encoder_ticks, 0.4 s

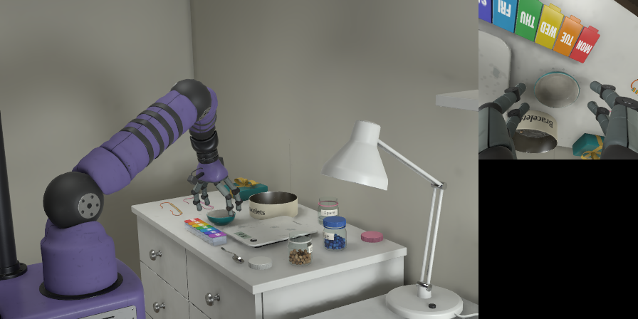R joints -17 61 47 70 -55 56 -44, 580 422 873, 21 9 -97, -41 91 0, 100, tips 18 -58 147, 18 58 146, -18 58 147, -18 -58 147. Torso joints 523. Camera -266 -1308 1426, 46 86 -21, 88 -48 -4
1854,2746,2578,2849,1428,2689,1549,100,18,-58,147,18,58,146,-18,58,147,-18,-58,147,523

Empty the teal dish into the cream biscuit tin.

1907,2638,2627,2925,1472,2735,1551,107,18,-60,147,18,61,147,-18,60,146,-18,-60,147,521
